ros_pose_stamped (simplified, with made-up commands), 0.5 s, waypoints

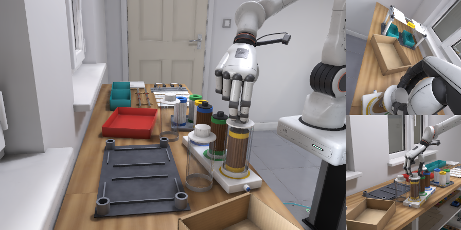R 533 115 223, 1 -1 -100, 67 74 0, 33, tips 26 39 176, 33 94 178, 7 92 177, -15 61 79, -31 60 72. Base. Camera 1004 760 484, -35 -87 -33, -93 37 3
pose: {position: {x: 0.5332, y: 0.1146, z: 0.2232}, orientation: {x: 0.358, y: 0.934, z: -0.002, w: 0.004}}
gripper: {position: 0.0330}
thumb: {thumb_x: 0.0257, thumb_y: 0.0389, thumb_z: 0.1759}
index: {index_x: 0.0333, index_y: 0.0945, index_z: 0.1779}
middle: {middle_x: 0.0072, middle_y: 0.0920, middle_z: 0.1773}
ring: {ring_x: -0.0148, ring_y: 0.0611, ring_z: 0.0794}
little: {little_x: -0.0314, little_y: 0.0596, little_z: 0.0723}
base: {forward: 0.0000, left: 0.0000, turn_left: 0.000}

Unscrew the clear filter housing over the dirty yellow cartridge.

pose: {position: {x: 0.5329, y: 0.1162, z: 0.2243}, orientation: {x: -0.039, y: 0.999, z: 0.001, w: -0.005}}
gripper: {position: 0.0182}
thumb: {thumb_x: 0.0286, thumb_y: 0.0846, thumb_z: 0.1575}
index: {index_x: 0.0310, index_y: 0.0709, index_z: 0.1695}
middle: {middle_x: 0.0079, middle_y: 0.0708, middle_z: 0.1673}
ring: {ring_x: -0.0151, ring_y: 0.0616, ring_z: 0.0790}
little: {little_x: -0.0308, little_y: 0.0595, little_z: 0.0723}
base: {forward: 0.0000, left: -0.0001, turn_left: 0.000}
